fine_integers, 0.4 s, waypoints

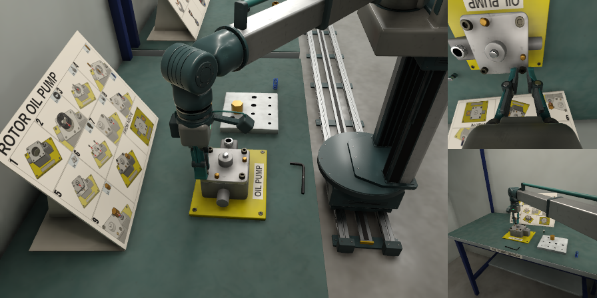R 620 805 950, -2 1 -100, 1 100 1, 17. Base. Camera 504 1326 1477, 10 -74 -67, -99 -10 -3
61953,80484,94981,-106,-31252,-129,1681,0,0,0

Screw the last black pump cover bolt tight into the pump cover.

61686,80920,95008,14120,-27937,-127,1683,0,17,0
